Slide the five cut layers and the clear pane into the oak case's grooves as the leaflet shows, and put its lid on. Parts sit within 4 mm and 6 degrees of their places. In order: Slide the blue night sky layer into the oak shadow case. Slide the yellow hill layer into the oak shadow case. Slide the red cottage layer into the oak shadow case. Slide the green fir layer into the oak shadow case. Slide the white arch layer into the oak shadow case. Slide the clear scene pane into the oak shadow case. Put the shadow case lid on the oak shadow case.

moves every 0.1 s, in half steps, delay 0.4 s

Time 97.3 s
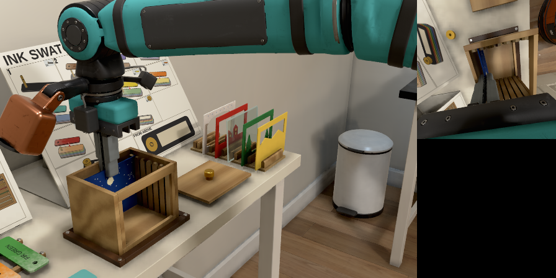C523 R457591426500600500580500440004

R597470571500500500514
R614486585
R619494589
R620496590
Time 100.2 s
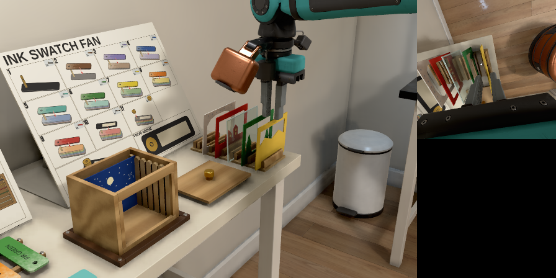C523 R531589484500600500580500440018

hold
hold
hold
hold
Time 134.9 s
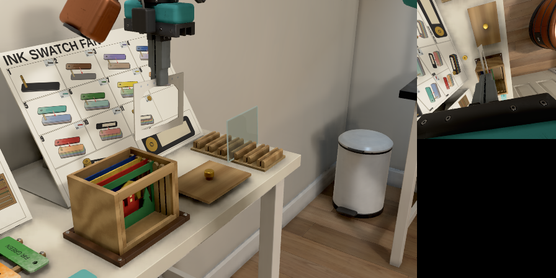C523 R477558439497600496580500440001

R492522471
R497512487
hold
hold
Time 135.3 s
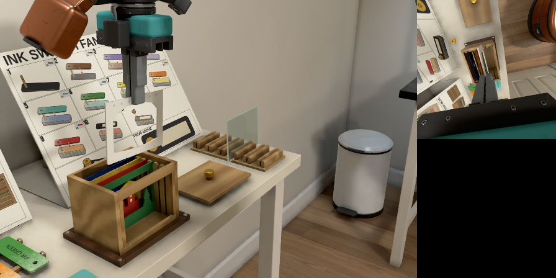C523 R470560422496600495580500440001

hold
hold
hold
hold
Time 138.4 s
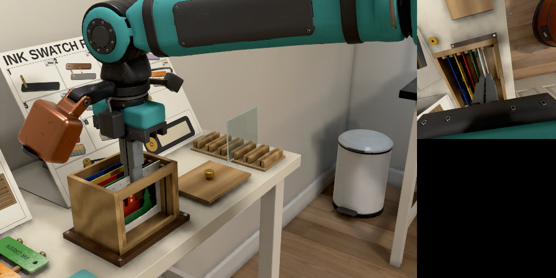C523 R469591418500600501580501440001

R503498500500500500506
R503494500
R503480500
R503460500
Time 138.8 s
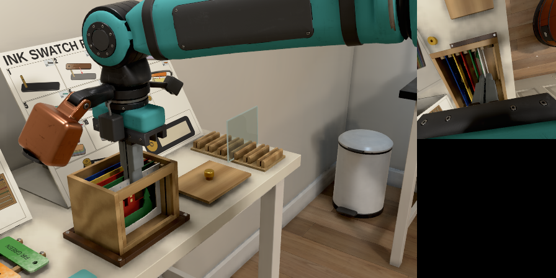C523 R468591418500600501580501440001

R507438505
R515426516
R534436547
R555458579500500500514
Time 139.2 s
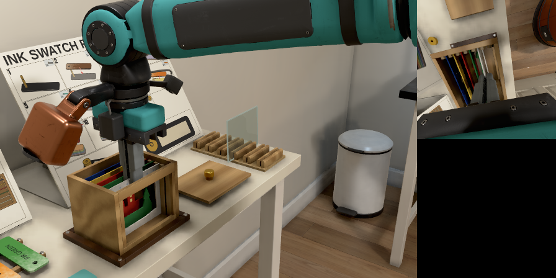C523 R468590418500600501580500440004

R570478605
R581492618
R583494621
R584496622
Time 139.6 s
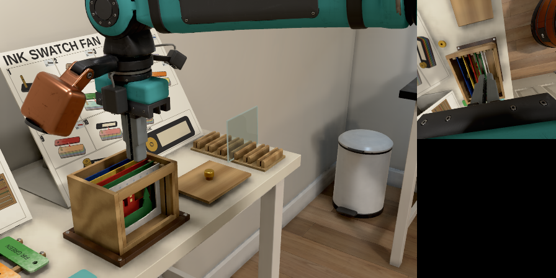C523 R471581422500600501580501440004

R583496623
R581498622
R581498622
R583498621
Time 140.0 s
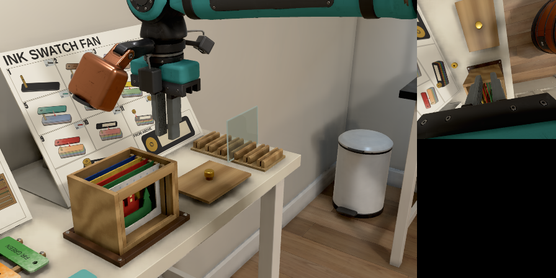C523 R482579440500600501580500440018

R584498622
R584498622
R583496623
R580498620
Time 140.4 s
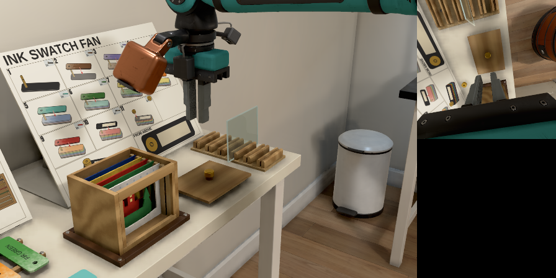C523 R495579459500600501580501440018

R574510610
R564524595
R546534566
R529536538
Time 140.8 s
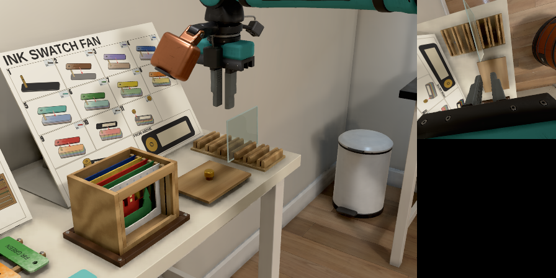C523 R507579478500600501580500440018

R514528517
hold
hold
hold
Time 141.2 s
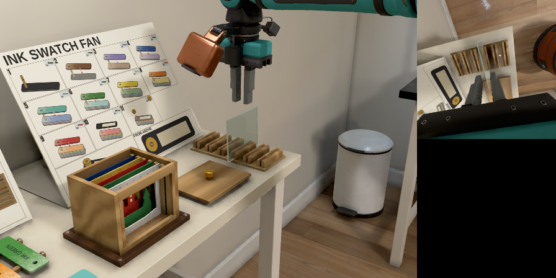C523 R517583493500600501580500440018

hold
hold
hold
hold
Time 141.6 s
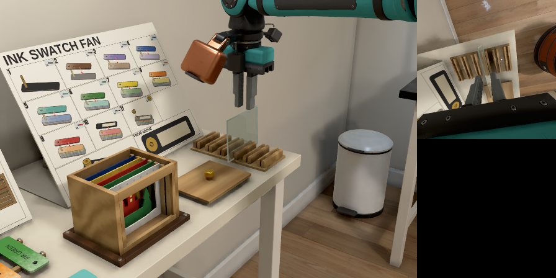C523 R518586494500600501580501440018

R500498497
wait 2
R502510499
R502522499498500501500
R502532499
R502532499
R503522497
hold
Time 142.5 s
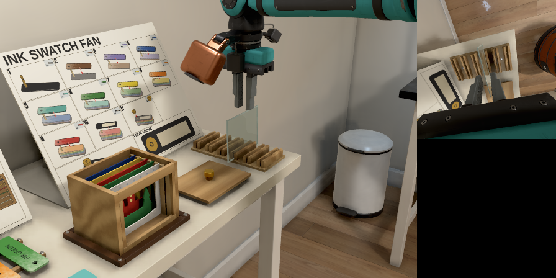C523 R517586494500600501580501440018

hold
R502498499500498500482
hold
hold
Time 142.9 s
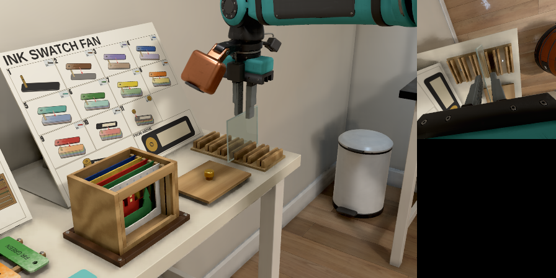C523 R517591494500600500580500440018

hold
R502494499
R502480499
R502458499
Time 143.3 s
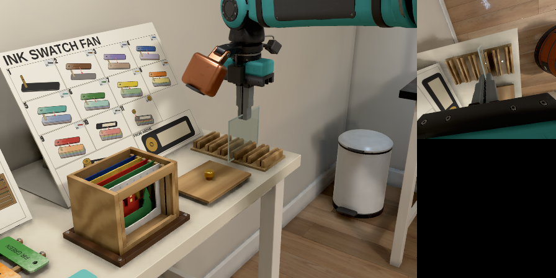C523 R518592494500600500580500440001

R502426499
R500400497
R499376496
R496364488
R483368467498502501500
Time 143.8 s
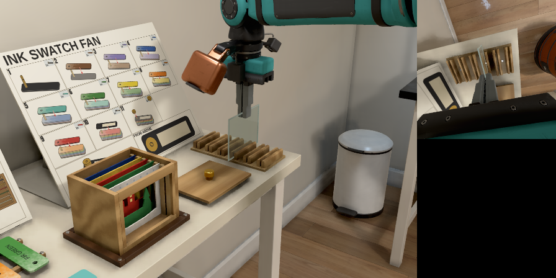C523 R518590494500600500580500441001

R468384441
R449418410
R436450390496500501500
R427476376
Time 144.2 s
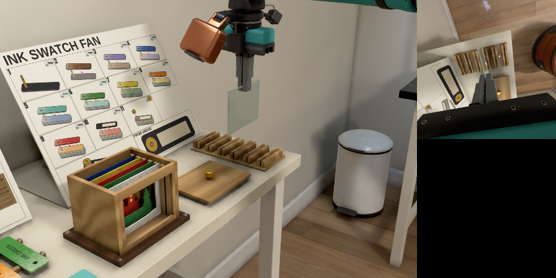C523 R517574493500600500580500441001

R426490372
R426494372497500503500
R427496369
R426498372495500504500
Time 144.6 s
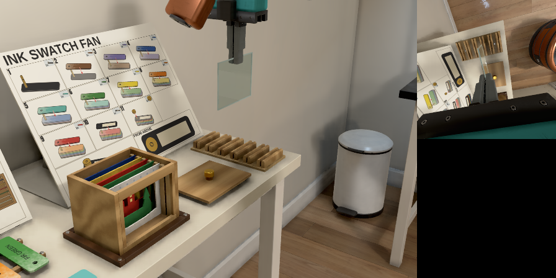C523 R511559482499600500580500440001

R425498370495500504500
R426496372495500504500
R426498372495500504500
R428496370
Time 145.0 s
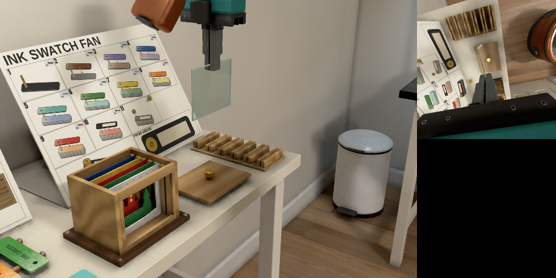C523 R499558463499600498580500440001

R429498372495500504500
R433504379
R440514394
R457522422497500503500
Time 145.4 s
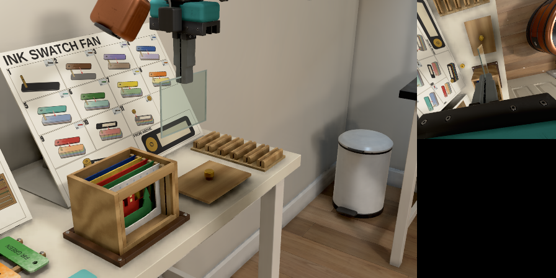C523 R487558443498600496580500440001

R471528449
R488520473
hold
hold
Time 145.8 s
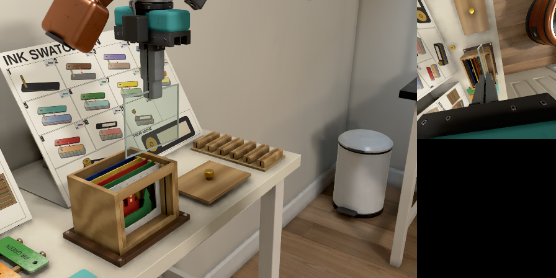C523 R476559424497600495580500440001

R502498499
hold
hold
hold
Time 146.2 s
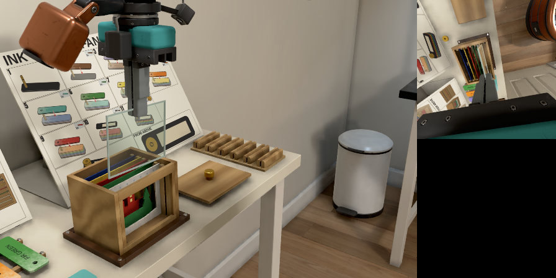C523 R472563417496600494580499440001

hold
R506496501
hold
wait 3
R502504499
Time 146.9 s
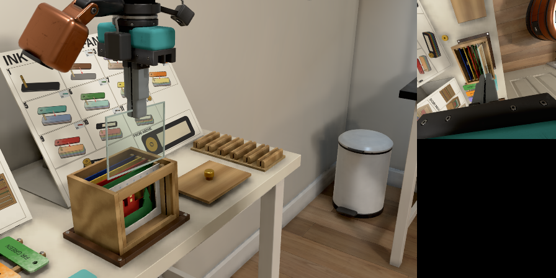C523 R472563417496600494580500440001

R503512500501500502500
R504516502
R505518503
R507516502
R504520499502500499500
R499528493508500494500
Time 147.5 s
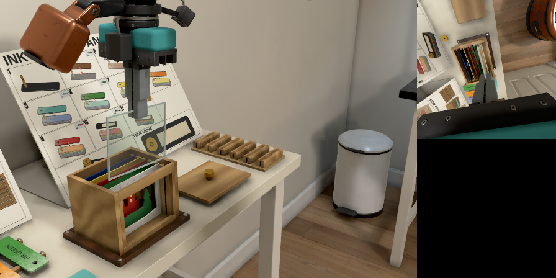C523 R472564417496600494580500440001

R496540488514500491500
R494560489514500491500
R498576494
R500588497
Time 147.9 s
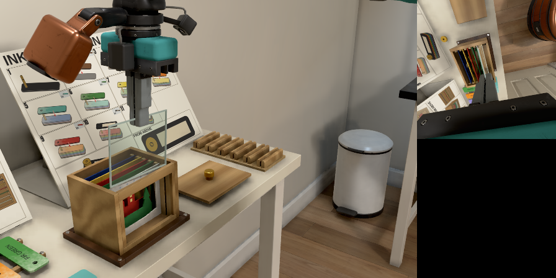C523 R472567418495600494580500440001

R502588499
R503574497
R504558499
R503538500
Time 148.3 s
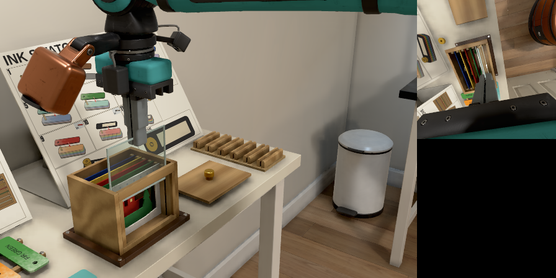C523 R471575416500600500580501440001

R503522500
hold
hold
hold
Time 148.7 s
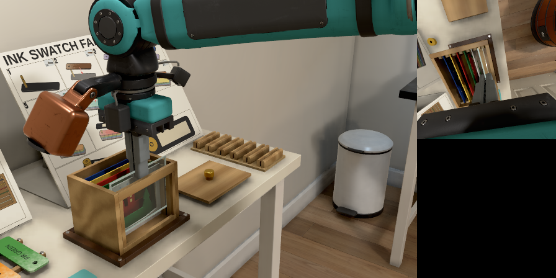C523 R471588416500600501580500440001

hold
R502498499500500500510
R502498499500500500506
R502488499
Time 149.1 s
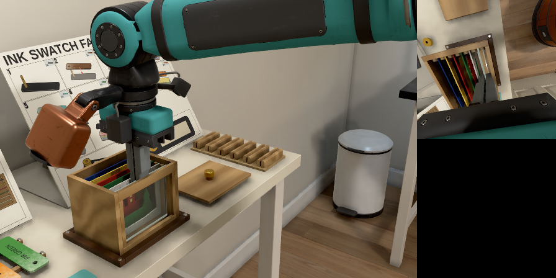C523 R471591416500600501580501440001

R502470499
R503450500500504503500
R503434500499512508500
R507432505498522517500
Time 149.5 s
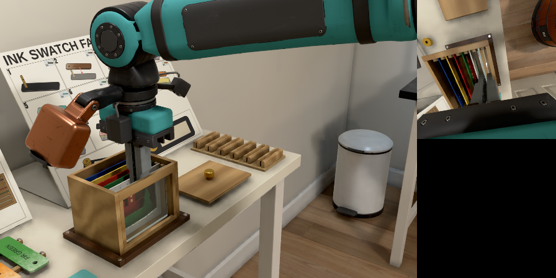C523 R471591416500600500580500440004

R510436510498532523500
R520448518499538527540
R528464528497540528540
R539478538498542530540
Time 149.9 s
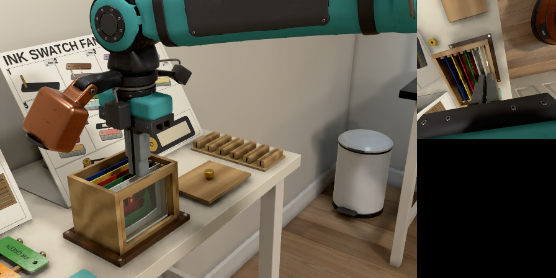C523 R471585416498600500578502438004

R547486545497542531500
R550492549498542530500
R553496549498542530500
R555496551498542530500
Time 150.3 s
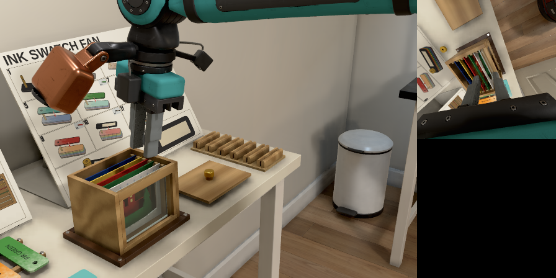C523 R474577419485599501563510423037

R555498551498542530500
R556496553498542530500
R554496554498542530500
R556496555498542530500
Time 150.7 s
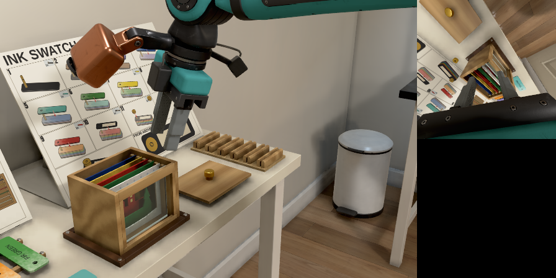C523 R481577427470595504542518411045

R556496555498544530500
R556498553498544530500
R553502549498544530500
R549506545498542530500
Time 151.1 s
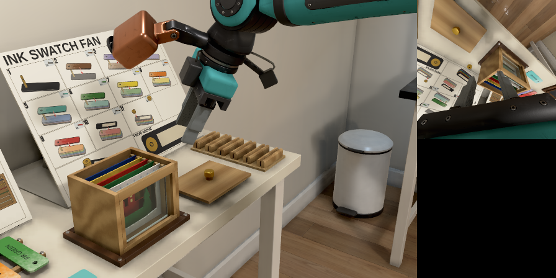C523 R489577435457589511518521404045

R544514544498542530500
R539520538498542530500
R532528533498542530500
R527536527497542528500
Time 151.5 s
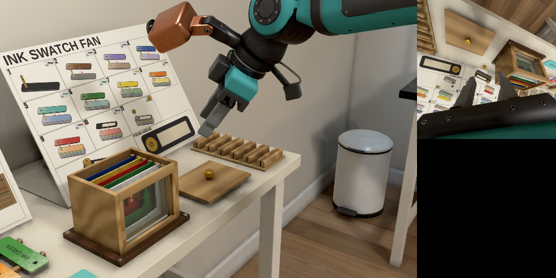C523 R497577444447582522491520402045

R521542522497542528500
R517550517497544528500
R511558514500544528500
R508558509499540527500
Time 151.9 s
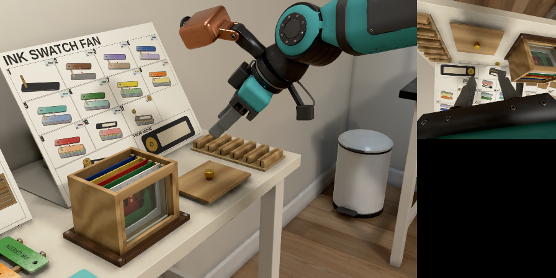C523 R503580450440573533467515407045

R505554506499536524500
R503540503500526518500
R503524500
hold
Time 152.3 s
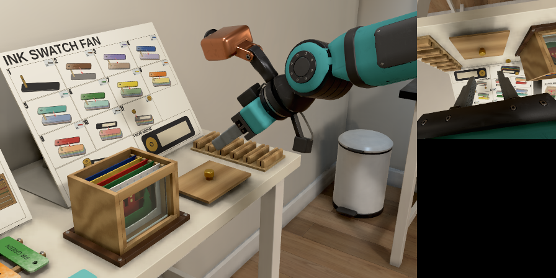C523 R505588453439565546444507417045

hold
hold
hold
hold
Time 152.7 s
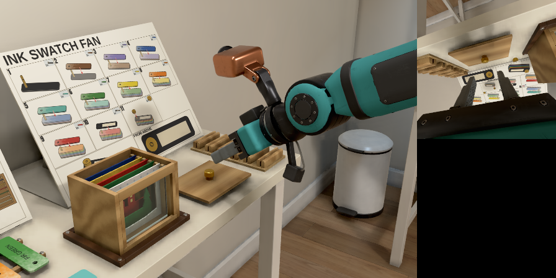C523 R505595453440559554433500426045

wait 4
R489510509
R478524518
R464542529
R459550536500502500500
R466550531
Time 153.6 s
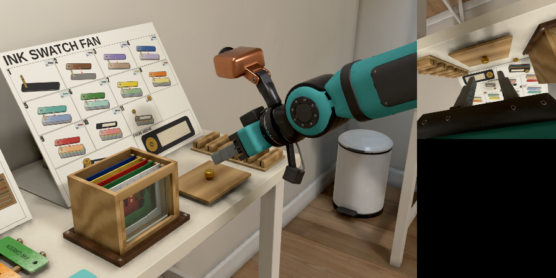C523 R505595453440559555433500426045

R473542524
R483534514
R489528509
R494520505
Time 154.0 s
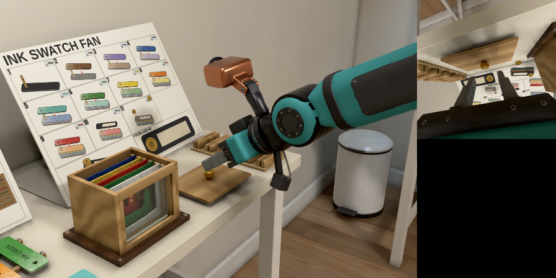C523 R500602458441559555432500426045

hold
hold
R502498499500500500460
R502498499500500500460
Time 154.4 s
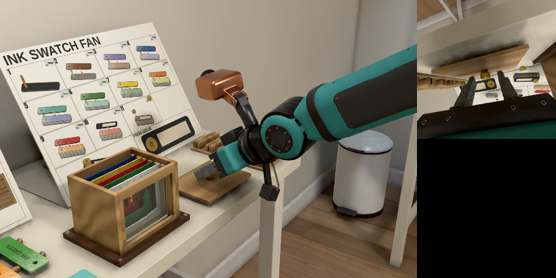C523 R497608461441559555432500427045

R502498499500500500467
hold
R502494499
R502480499
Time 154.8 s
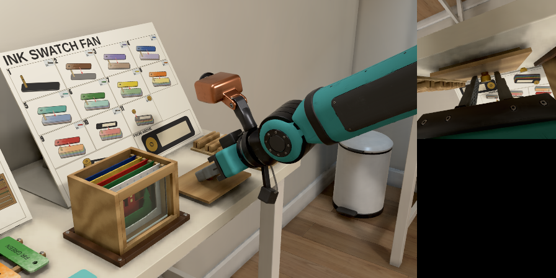C523 R497609461441559555432500427022

R502458499
R502426499
R502398499
R503374497
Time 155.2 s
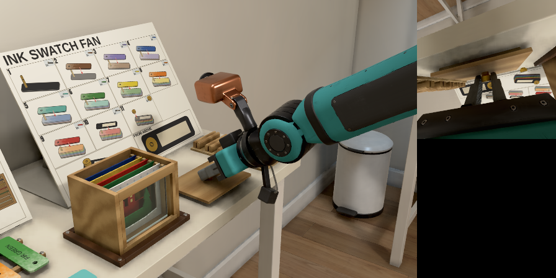C523 R497609461441559555432500427019

R499360496
R486362480
R468372461
R444408435498500501500
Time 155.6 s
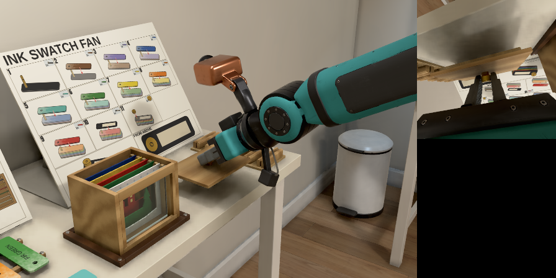C523 R497598461441559555432500427019

R424442413497498500500
R411472397496498501500
R403488391494498499500
R403496388494498499500
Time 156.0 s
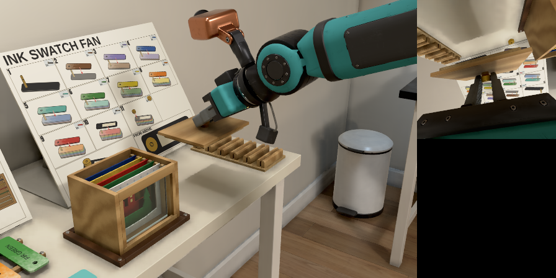C523 R494578458441559555432500427019

R403498388494498499500
R410504396494498499500
R420510408
R442518432
